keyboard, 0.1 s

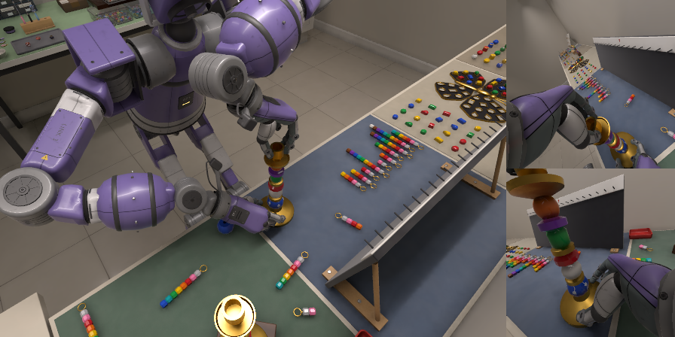R 22 643 444, 47 71 53, 75 -1 -66, 39, tips 16 9 125, 16 83 126, 6 43 73, -10 41 65. L 36 440 458, 0 100 -1, -85 0 -52, 20, tips 17 -28 124, 25 -63 125, 6 -64 125, -11 -43 55. Base. Camera 666, -2 74 68, 100 3 0

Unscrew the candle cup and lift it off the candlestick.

L> d1 s1 e1 x14 thumb -1 12 4 index 2 -7 3 middle 0 -6 3
